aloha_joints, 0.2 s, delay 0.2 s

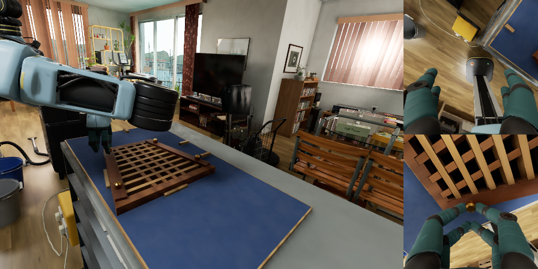R joints 62 66 -70 135 -103 94 37, 344 -210 65, 0 -1 -100, -87 -49 1, 12, tips 18 -14 131, 19 14 131, -19 6 128, -19 -6 128. L joints 118 47 -93 115 -65 98 -20, 385 144 263, 0 0 -100, 0 -100 0, 112, tips 19 66 131, 19 -66 131, -19 -66 131, -19 66 131. Torso joints 703. Base. Camera -172 -666 372, 91 21 -35, 25 -97 8
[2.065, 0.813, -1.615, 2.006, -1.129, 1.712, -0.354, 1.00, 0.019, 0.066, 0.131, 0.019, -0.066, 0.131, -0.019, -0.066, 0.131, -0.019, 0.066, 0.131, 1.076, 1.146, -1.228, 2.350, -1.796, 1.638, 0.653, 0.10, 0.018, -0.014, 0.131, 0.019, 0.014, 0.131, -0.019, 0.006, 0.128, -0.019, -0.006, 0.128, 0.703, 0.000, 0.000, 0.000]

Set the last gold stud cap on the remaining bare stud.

[2.065, 0.814, -1.615, 2.006, -1.129, 1.712, -0.355, 1.00, 0.019, 0.066, 0.131, 0.019, -0.066, 0.131, -0.019, -0.066, 0.131, -0.019, 0.066, 0.131, 1.066, 1.147, -1.236, 2.347, -1.811, 1.627, 0.651, 0.00, 0.018, -0.004, 0.127, 0.018, -0.001, 0.124, -0.019, 0.001, 0.126, -0.019, 0.000, 0.126, 0.703, 0.000, 0.000, 0.000]
